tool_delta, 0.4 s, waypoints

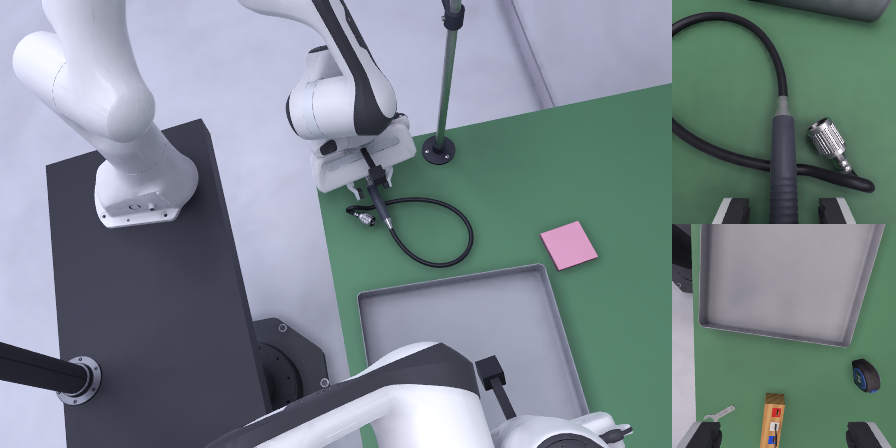R 133 728 8, 4 100 9, 95 -7 30, 80. L -36 973 491, 22 80 -55, -93 0 -37, 44. Camera 1008, -10 91 39, 99 11 0

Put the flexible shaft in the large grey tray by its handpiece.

R500500500 L498500509501499500500
